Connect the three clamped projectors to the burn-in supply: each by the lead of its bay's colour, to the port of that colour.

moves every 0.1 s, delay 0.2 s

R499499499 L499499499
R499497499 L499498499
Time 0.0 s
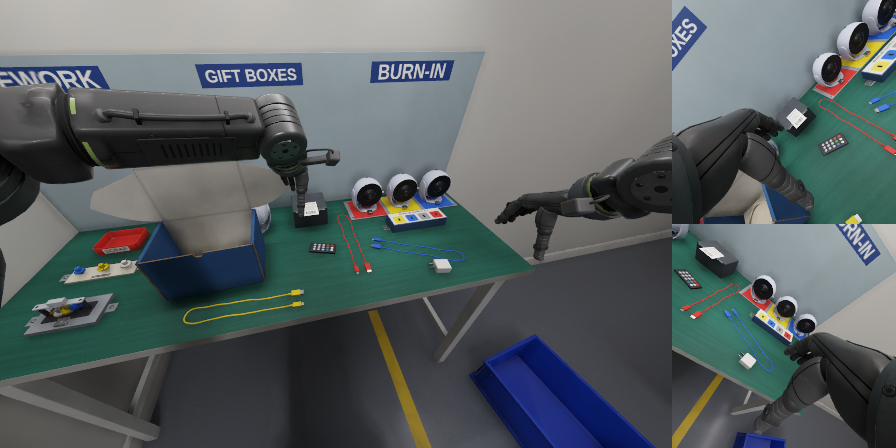C539 R587574330500600500491500600080t513490603i518589604m503590605r489590602l476588586e620522239 L481571356500600500508500400080t513510603i518411604m503410605r489410602l476412586e420521290

R499492499e500493501 L499493499e501494501
R499485498e500485501 L499485498e500486501
R499477498e500477501 L499477498e500478501
R499470498e500474501 L499471498e501473500
R499466499e500473501 L499466499e501472500
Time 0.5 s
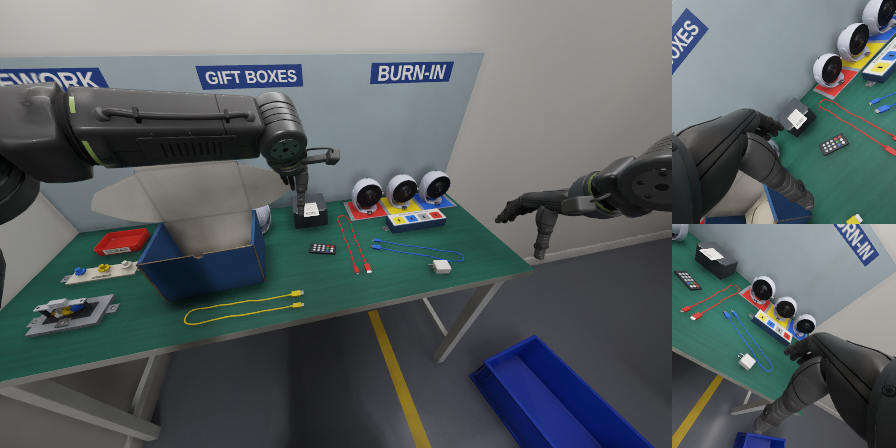C539 R587574330500600500492500600080t513490603i518589604m503590605r489590602l476588586e620522238 L481571356499600500508500400080t513510603i518411604m503410605r489410602l476412586e420521289

R500468499e500473501 L499468499e501472500
R499471499e500473501 L499471499e501473500
R499473499e500474501 L499473499e501474500
R499474499e500475501 L499475499e500476501
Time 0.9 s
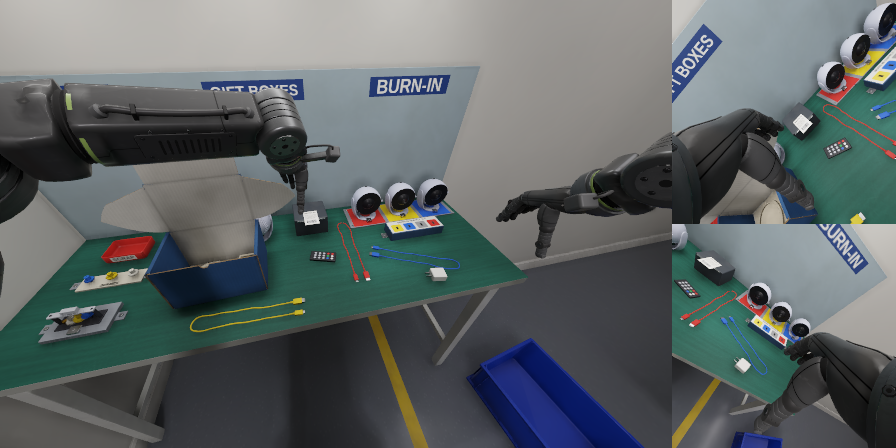C539 R587573330500600500492500600080t513490603i518589604m503590605r489590602l476588586e620522238 L481569356499600500508500400080t513510603i518411604m503410605r489410602l476412586e420520289

R499473499e500475501 L499473499e500476501
R499474498e500475501 L499474499e500475501
R499473498e500474501 L499473499e500474501
R499473498e500473501 L499473498e500474501
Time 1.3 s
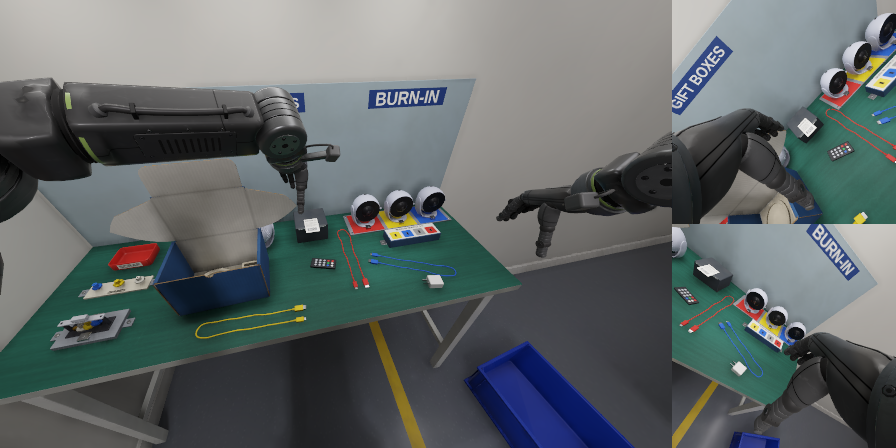C539 R587572330500600500492500600080t513490603i518589604m503590605r489590602l476588586e620522238 L481569356499600500508500400080t513510603i518411604m503410605r489410602l476412586e420520289

R499473499e500473502 L499473498e500474501
R499475499e500473502 L499475498e500474501
R499479499e501475502 L499480499e500476502
R499487499e501483502 L499487499e500484502
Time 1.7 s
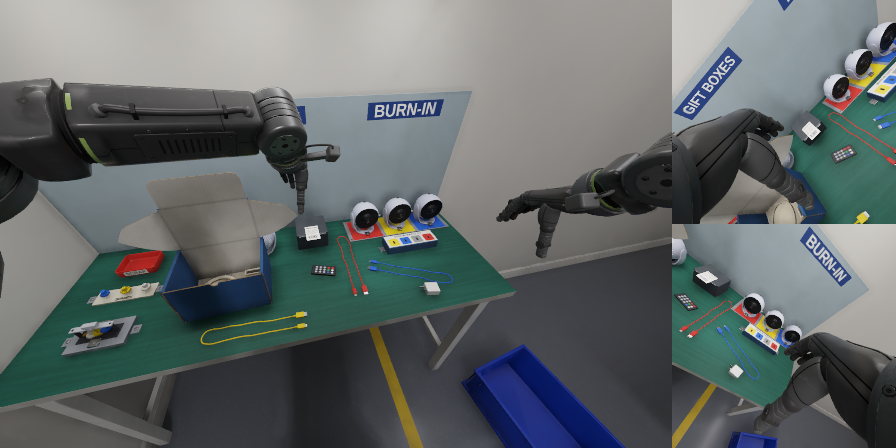C539 R587573330500600500492500600080t513490603i518589604m503590605r489590602l476588586e620522238 L481569356499600500508500400080t513510603i518411604m503410605r489410602l476412586e420520289

Le501492501
hold
R499498498
R499498498
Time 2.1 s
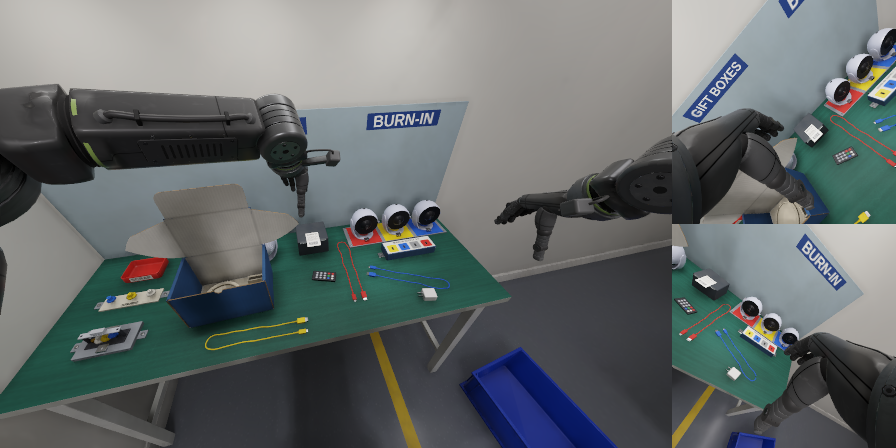C539 R587575330500600500491500600080t513490603i518589604m503590605r489590602l476588586e620522239 L481571356500600500509500400080t513510603i518411604m503410605r489410602l476412586e420521290

hold
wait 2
Li499500500m500507500r500502500
Li497500500m500525495r500521501l501508504
Li496500500m501545478r501546487l503534504
